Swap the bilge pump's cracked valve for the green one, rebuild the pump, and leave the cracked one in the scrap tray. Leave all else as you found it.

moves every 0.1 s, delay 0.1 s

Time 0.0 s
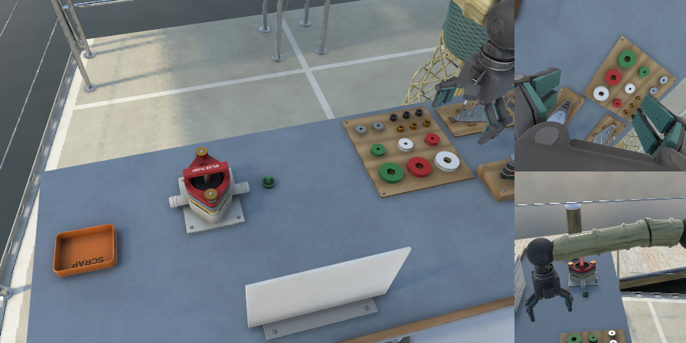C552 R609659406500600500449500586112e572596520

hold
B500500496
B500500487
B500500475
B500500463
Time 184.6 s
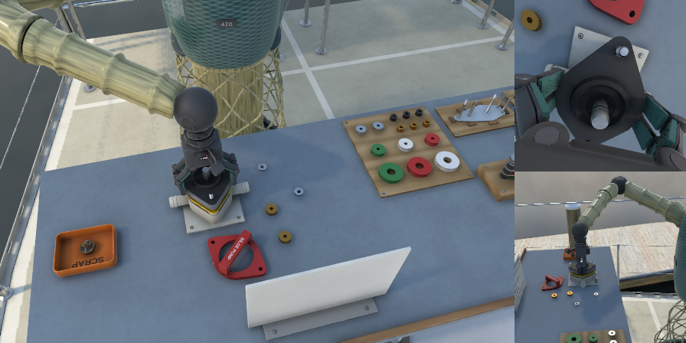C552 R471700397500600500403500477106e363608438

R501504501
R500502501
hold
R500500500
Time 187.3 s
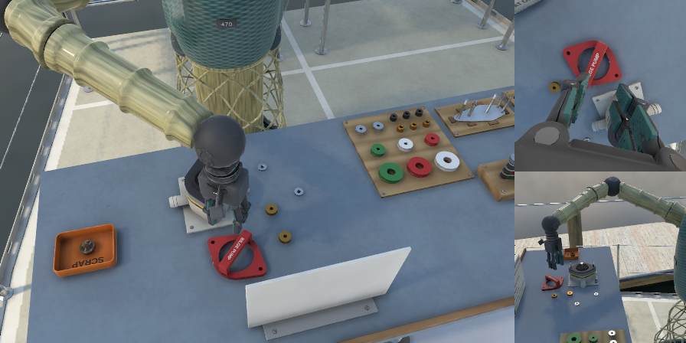C552 R487689361500600501412499547044e392606428

R504521491499505500500
R501513497
R500506500
R500502501
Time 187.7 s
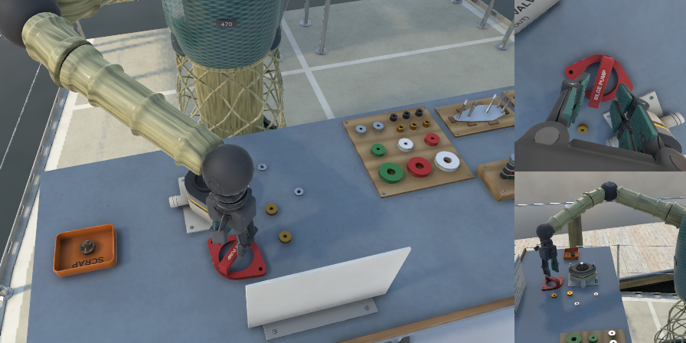C552 R489696357500600501415500553044e394609426

hold
hold
R500502500
R500504500
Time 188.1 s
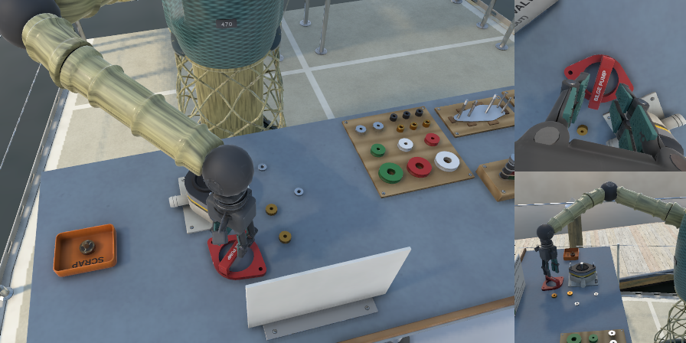C552 R489697358500600501415500553044e394609426

R500509500
R501514500
R501518500
R500518500499500500500
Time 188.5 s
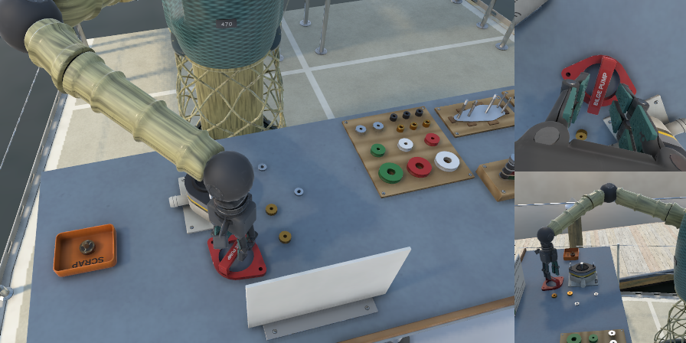C552 R489703357500600501415500553044e395612425

R500514500
R500510501
R500507501
R500504500
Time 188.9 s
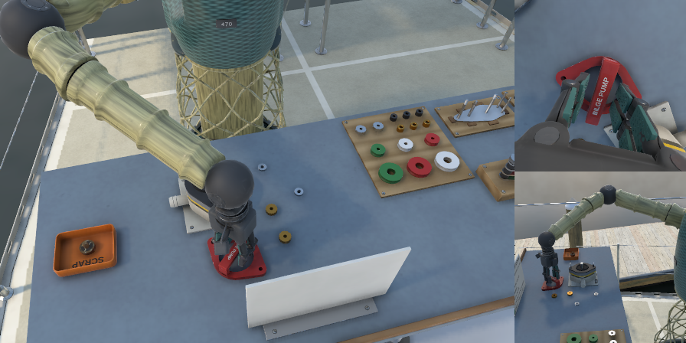C552 R489708358500600500415500553044e395615425

hold
hold
R500499500500500500460
R500500500500500500460
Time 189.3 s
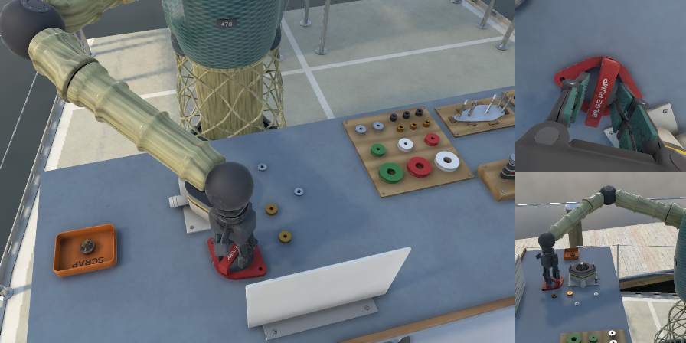C552 R489708357500600500415500553039e395615425

R500500500500500500461
hold
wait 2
R501498501
R500494501
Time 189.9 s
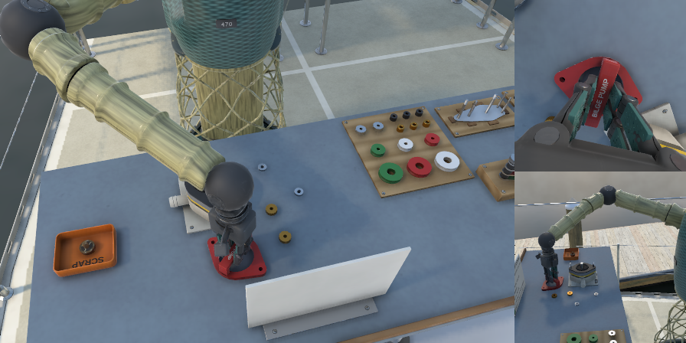C552 R489708357500600500415500553021e395615425

R500485501
R500476501500501500500
R499463503500502500500
R498453507500504500500
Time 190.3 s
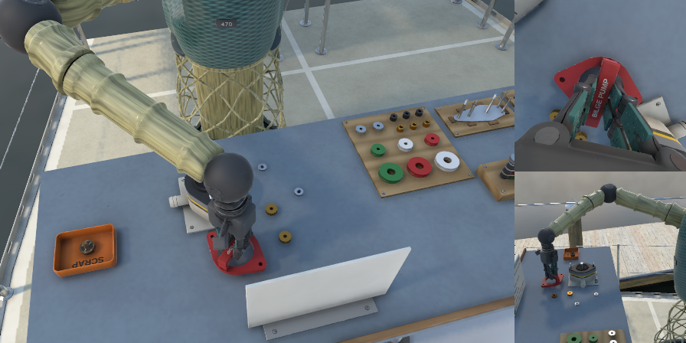C552 R488698358500600500416500554021e393610426

R495447513500507500500
R492446520500511500500
R487450529501516500500
R483458538501521500500
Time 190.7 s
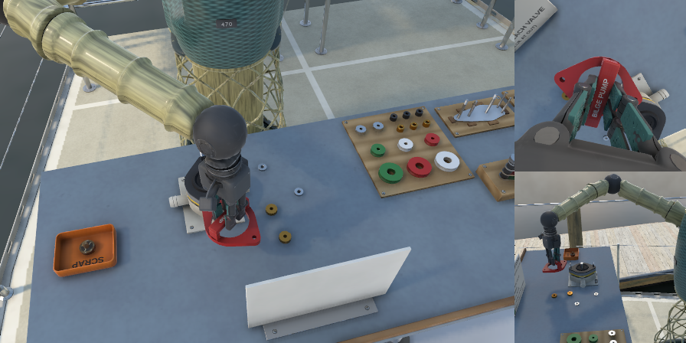C552 R485675367500600499426501567021e386596433

R480470545501525500500
R478483550501528500500
R478497549501528501500
R480508544501525501500
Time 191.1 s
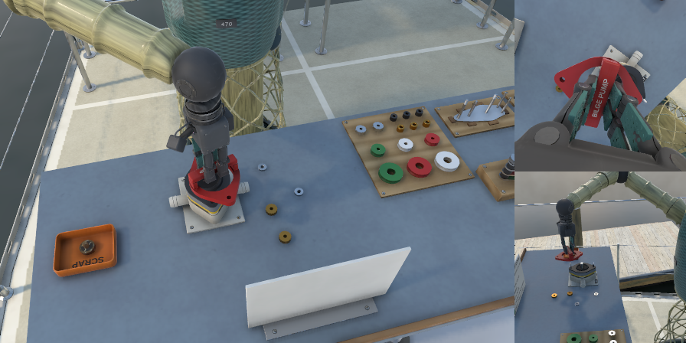C552 R476667387500600499458501591021e372584444

R486514532501518500500
R491516520501512500500
R496512509501506500500
R499507504
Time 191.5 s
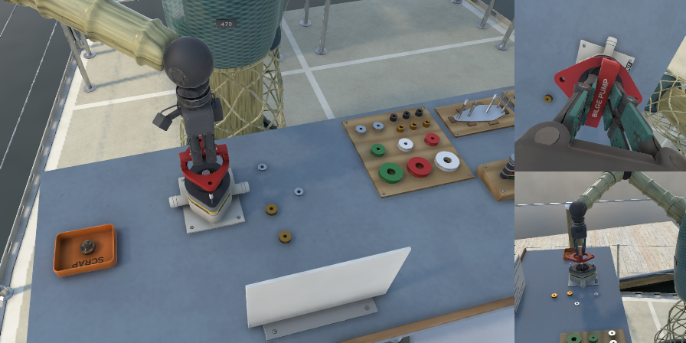C552 R471673397500600500477500597021e367583448

hold
hold
hold
R501501500
R501503500
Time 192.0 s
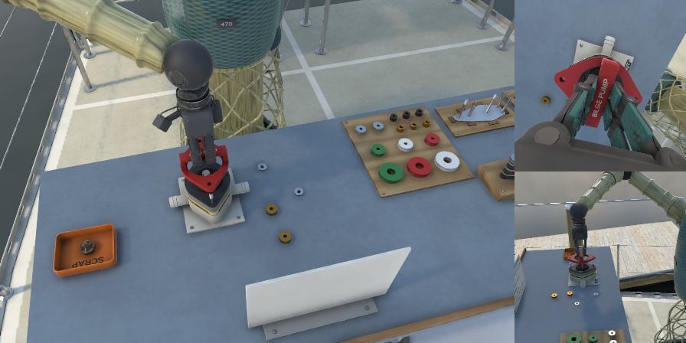C552 R471673397500600500477500597021e366584447

R500507500
R500510500
R500512500
R500511500
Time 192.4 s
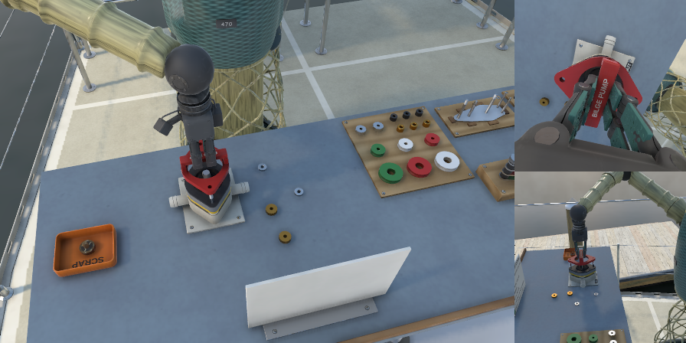C552 R471677397500600500477500597021e367585446

R500507500
R501503500
hold
hold
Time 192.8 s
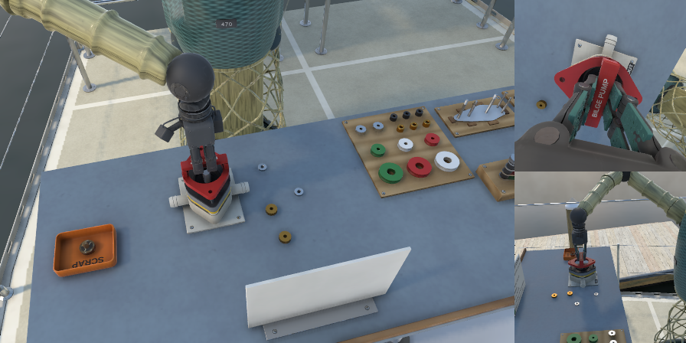C552 R471680397500600500477500597021e367586446

hold
R500501501
R500503501
R500506500
R500508500
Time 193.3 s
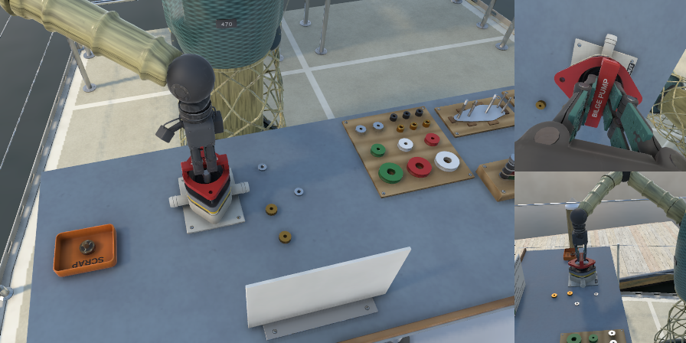C552 R471681397500600500477500597021e367587445

R501507500
R501505500
R500502500
hold
